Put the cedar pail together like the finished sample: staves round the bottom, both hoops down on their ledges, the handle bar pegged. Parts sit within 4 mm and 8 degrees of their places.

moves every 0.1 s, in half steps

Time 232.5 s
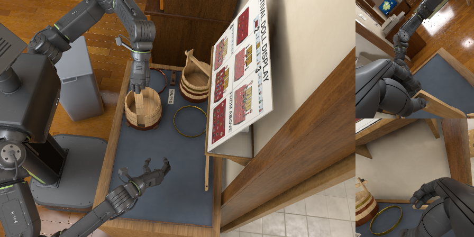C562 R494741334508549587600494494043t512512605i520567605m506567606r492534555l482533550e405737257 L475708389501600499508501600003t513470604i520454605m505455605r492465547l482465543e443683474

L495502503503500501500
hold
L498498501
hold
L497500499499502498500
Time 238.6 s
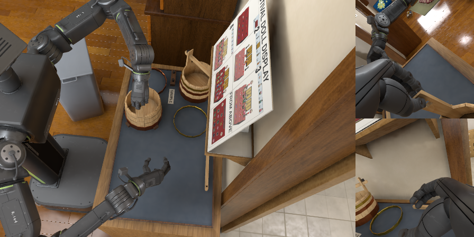C562 R494741334508549587600494494043t512512605i520567605m506567606r492534555l482533550e405737257 L474736389503600500510500599003t513470605i520455605m506455606r492464547l482465543e444694477

L497528504498500501500
L499530503t500491497i499504498m499504498
L499522503t500497499i500501499m500502499
L499514503t500501500i500499500m500499500
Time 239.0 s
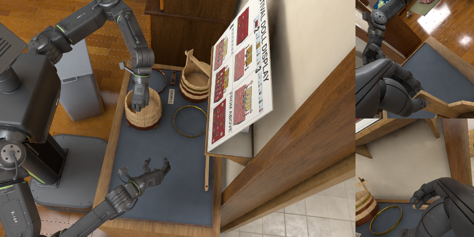C562 R494741334508549587600494494043t512512605i520567605m506567606r492534555l482533550e405737257 L474740389503600499510500599004t513471605i520454605m506454606r492464547l482465543e444696478

Lt500501500i500499500m500499500
L498502501t500502500i500498500m500498500
Lt500502500i500497500m500497500
L498496501t500505500i500494500m500493500r500501501l500500501
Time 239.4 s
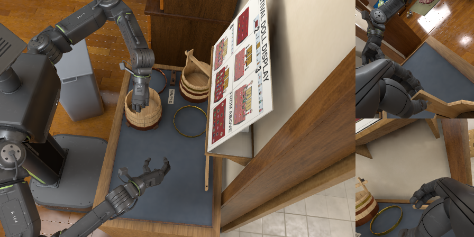C562 R494741334508549587600494494043t512512605i520567605m506567606r492534555l482533550e405737257 L474741389503600499510500599009t513473605i520451605m506452606r492464547l482465543e444697478

L498478501t500505500i500493501m500491500l500500502
L498456501m500494500r500502505l501502504e496476497
L497440499i500497500r500501504l500501503
L497436499l501501504
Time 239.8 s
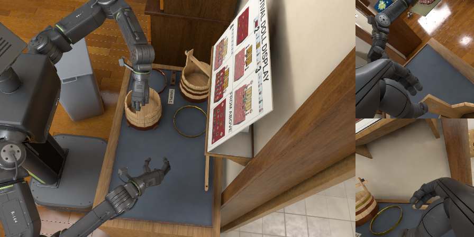C562 R494741334508549587600494494043t512512605i520567605m506567606r492534555l482533550e405737257 L474734389503600499510500599020t513477605i520445605m506444606r492466551l482466547e443694478

L497452499r500500502l500501503
hold
Lr500500502
Ll500500501
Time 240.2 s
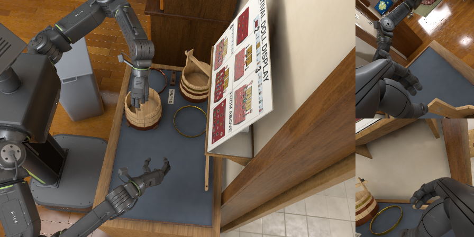C562 R494741334508549587600494494043t512512605i520567605m506567606r492534555l482533550e405737257 L474729389503600499510500599021t513478605i520445605m506444606r492466554l482467550e443691477

Lr500500502
hold
Li500498501
Lt499507501i500490502m499494501r500501505l501500501
Lt499519502i499481502m499483502r499499522l501502512
Lt500528499i498473499m498477501r498477543l499491532
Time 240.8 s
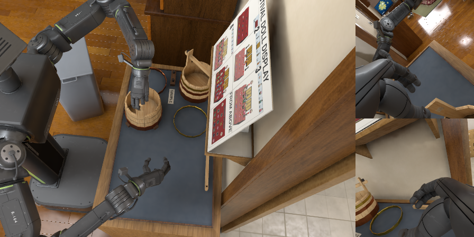C562 R494741334508549587600494494043t512512605i520567605m506567606r492534555l482533550e405737257 L474729389503600499510500599046t512490607i520430608m505433607r491467570l483469558e443691477

Lt500525497i498477497m498477500r497454541l495464538
Lm499482498r499447522l493446522
Lr500470506l495458505
Lm500495498r500487499l499477494
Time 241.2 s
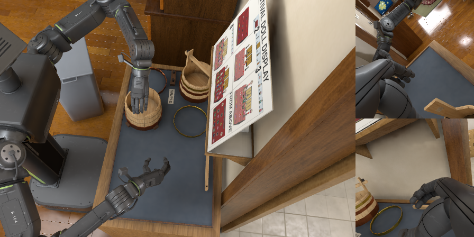C562 R494741334508549587600494494043t512512605i520567605m506567606r492534555l482533550e405737257 L474730389503600499510500599081t512510603i518411604m504412606r490416604l476417589e443691477

Lm500498499r500494499
hold
Rt500497501i499504501m499501500r500499501 Lr500497499
Rt500490501i499509501m499507500r500499513l501498505
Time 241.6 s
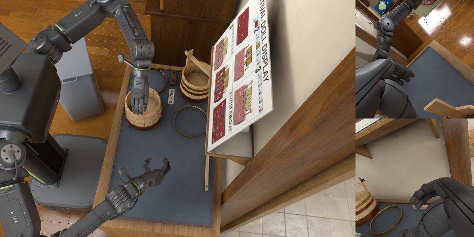C562 R494741334508549587600494494047t512510605i520570606m505568606r492533557l482533550e405737257 L474730389503600499510500599081t512510603i518411604m504411605r490411602l477415587e443691477

Rt500483500i498517500m499515500r499510535l500501524
Rt501482498i498515499m498519500r497540544l497522539
Rm499515499r498552531l493551530
Ri499506498m499508499r499545510l494552511
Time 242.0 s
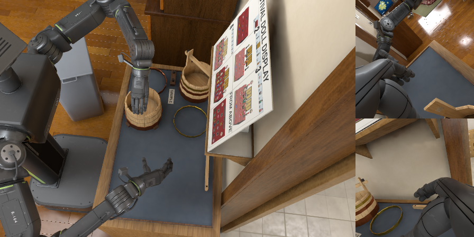C562 R494741334508549587600494494081t513491604i518586605m504588606r489575604l478566592e405737257 L474730389503600499510500599081t512510603i518411604m504411605r489410602l477415587e443691477

Rr500519500
Rr500509499l500512495
Ri500501500l500504498
R497496517496494500500t500504501i500491501m500496500r500496499l500496502 L496498518500496500500t500492501i500506501m500505500r500505500l500504502
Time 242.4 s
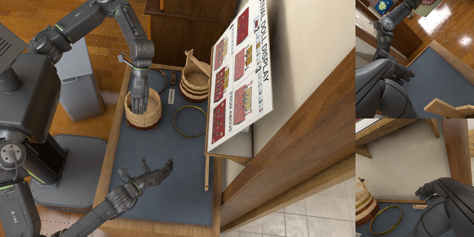C562 R494741334508549587600494494081t513490603i517589604m503589605r489589603l477586587e405737257 L474730389503600499510500599081t512510603i518412604m504411605r489411602l477415587e443691477

R500486554486482498500t500509501i500485501m500490500r500489500l500492504 L494498559500486500500t500486501i500512501m500511500r500510500l500509504
R502476593477468498500t500514501i500487501m500488500r500489500l500491504 L489498599501476502500t500485500i500513500m500513500r500512500l500511504
R503468622470458497500i500495500m500489500r500495500l500496502 L486500628499470503500t500488500i500511500m500512500r500512500l500512502e410522588
R501466631465454497500t499504500i500498500m500495500r500496500l500497501 L484500638499468503500t500488500i500511500m500512500r500512500l499512500
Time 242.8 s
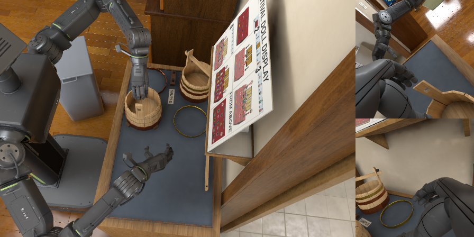C562 R495738348493560580599493513059t513504605i517575605m503576605r489578602l476578591e416738263 L473729405502600499497501600054t512493604i518427605m504426605r490425602l478431593e434694487

R502466633464454495500t499501500i500498500m500499500r500497500 L484498638501468502500t500486500i500512500m500512500r500512500
R501466631464454495500t500507500i500496500m500499500r500497500 L484498638501468502500t500487500i500512500m500512500r500512500l500508499
R501466631464454495500t501500500i500499500m500499500 L486498637501468502500t500490500i500512500m500512500r500512500l500505500
R499466632465454497500t500500499i500501500l500499500 L485504635501468502500t500498500i500505500m500507500r500507500l500505500
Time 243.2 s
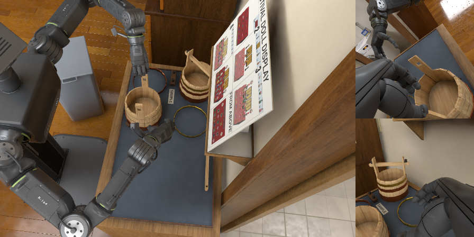C562 R495733370476575562592497540055t513506605i517572605m503575605r489575602l477576591e436733279 L471729427501600499479501598024t512478604i518443606m504441605r490441602l477441592e417700499

R499468632465454497500t500498500m500499500e594432625 L484514629501470502500t500498500i500504500m500505500r500505500l500503500
R497472615470460497500l501499501e574428613 L485532617501472502500t501498500i500502500m499500500r500503500
R497480575480474496500e546442573 L486558603503476501500t501500500m500501500r500501500
Re521470537 L488582589503478501500t500499500i500502500r500501500
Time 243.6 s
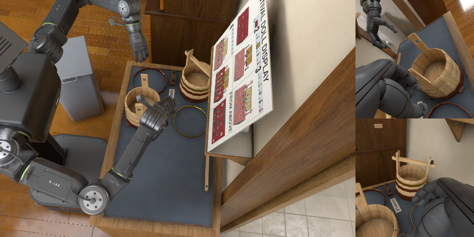C562 R494730387465583543581504558057t513505605i517574605m504574605r489574602l477575592e449723297 L469736447501600499464501593021t513478604i518445606m503443605r490444602l477443592e401707505

Rl500501500 L488600575503480501500t500494499i499504499m500503500r500501500
L489608568501482502500t500499500i500501500m499500500
L489614568501484502500i500499500m500501500
L490616570501484502500e460520500
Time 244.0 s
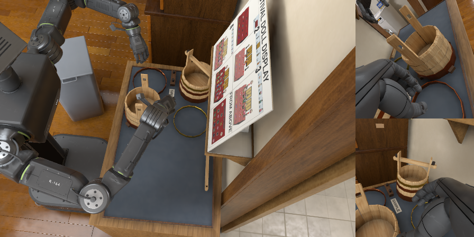C562 R494729387465584543581504559057t513505605i517574605m504574605r489574602l477576591e449721298 L467754459500600499454501589018t513476604i518446605m503445605r490445602l477443592e391712506

L492618569502484499500t500501500e464520500
L491610558502486499500
L492592538
L496574518
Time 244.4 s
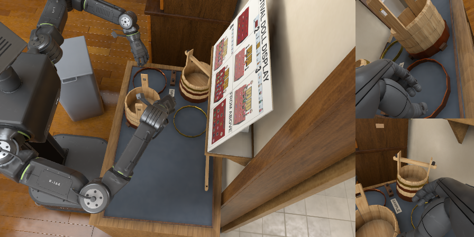C562 R494729387465584543581504558057t513505605i517574605m504574605r489574602l477576591e449721298 L466772468500600499448500585019t513476604i518446605m503445605r490445602l477443592e386715506

L497564504
L498552501
L497532499
R497498499
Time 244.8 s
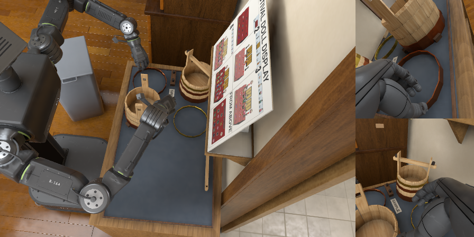C562 R494730387465584543581504558057t513505605i517574605m504574605r489574602l477576591e449721298 L466780468500600500448500585019t513476604i518446605m503445605r490445602l477443592e388715506

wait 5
R498498496 L498498496
L500498496
hold
hold
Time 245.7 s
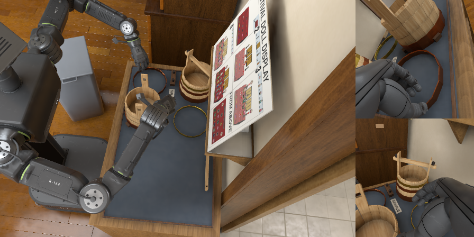C562 R494729387465584543581504558057t513505605i517574605m504574605r489574602l477576591e449721298 L467780468500600500448500585019t513476604i518446605m503445605r490445602l477443592e388715506

hold
L497512499
L496528500
L496540502
